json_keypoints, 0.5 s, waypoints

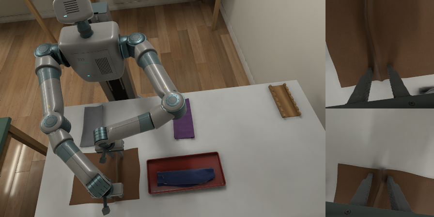R 767 57 874, 0 0 -100, -2 -100 0, 38. L 564 60 873, -1 0 -100, -2 -100 0, 39. Base. Camera 938 328 1934, -51 1 -86, 11 99 -6
{"right": {"points": [766.4, 56.9, 993.5, 767.3, 86.5, 873.6, 766.4, 28.0, 873.5]}, "left": {"points": [564.2, 60.0, 993.5, 563.0, 30.6, 873.5, 564.0, 89.4, 873.5]}, "base": [0.0, 0.0, 0.000]}

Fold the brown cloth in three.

{"right": {"points": [766.2, 49.2, 991.3, 766.9, 72.2, 871.3, 766.2, 26.6, 871.3]}, "left": {"points": [563.2, 52.2, 991.5, 562.7, 29.7, 871.5, 563.5, 74.6, 871.5]}, "base": [0.1, -0.1, 0.000]}
